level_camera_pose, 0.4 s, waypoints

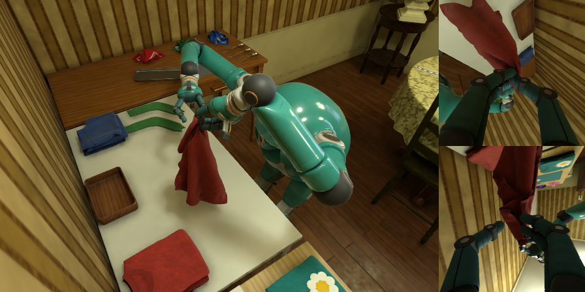R -103 627 764, 7 23 -97, 100 0 7, 25, tips 0 -21 144, 12 22 146, -12 21 146. L -45 517 610, -54 73 42, -83 -55 -9, 0, tips 0 6 145, 12 -2 146, -12 -5 147. Base. Camera 958, 0 71 71, 100 1 0
R474657441507523403600500507025t500500500i500500500m500500500 L489629403446573542417445491000t500500500i500500500m500500500 B500500500

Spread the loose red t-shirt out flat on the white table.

R473655433503517402600499503030t500497501i500502501m500501501 L490629403438573529422444472000t500472482i500521487m500526485
